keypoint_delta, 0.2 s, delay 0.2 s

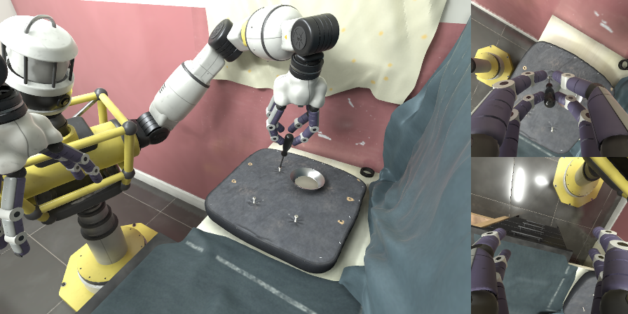R -446 455 445, 0 100 0, 24 0 97, 202, tips 29 -117 235, 29 116 235, -29 116 235, -29 -116 235. L 176 440 762, -4 96 27, 100 4 -2, 11, tips 29 19 235, 29 -18 235, -29 -22 235, -29 24 235. Camera 672, 0 58 82, 100 0 0

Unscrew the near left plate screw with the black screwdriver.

R500500500i500500500m500500500r500500500 L484504494490494525498506478t500500500i500500500m500548474r500450474
